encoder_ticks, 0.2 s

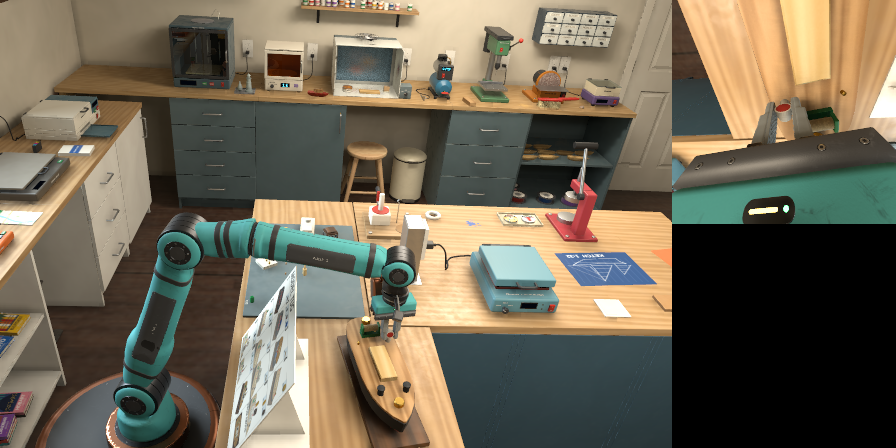R joints 9 13 82 0 85 -110, 786 -109 120, 1 0 -100, -98 -19 -1, 21. Base. Camera 537 -1240 1127, 6 86 -51, 100 -4 6
2146,2196,2979,2050,3010,800,21,0,0,2048

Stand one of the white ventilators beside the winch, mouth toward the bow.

2145,2198,2978,2048,3016,801,36,0,0,2048
